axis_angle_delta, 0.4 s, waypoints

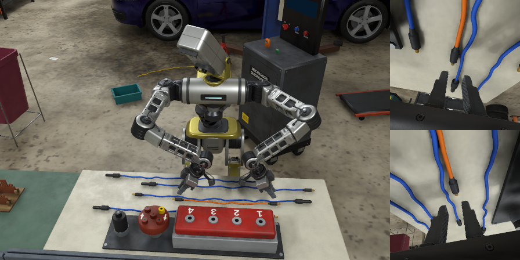R 398 -136 70, 0 -53 -85, 100 -1 0, 23. L 400 269 69, 3 53 -85, -100 5 0, 24. Base. Camera 1490 17 1185, -81 -6 -58, -6 100 -2

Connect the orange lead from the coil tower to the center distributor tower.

right position: 0.5 -0.8 -4.4; rotation: 0.95 0.25 0.17 0.1
left position: 0.8 0.7 -4.4; rotation: 0.05 0.02 1.00 1.9
base: 0.0 0.0 0.0
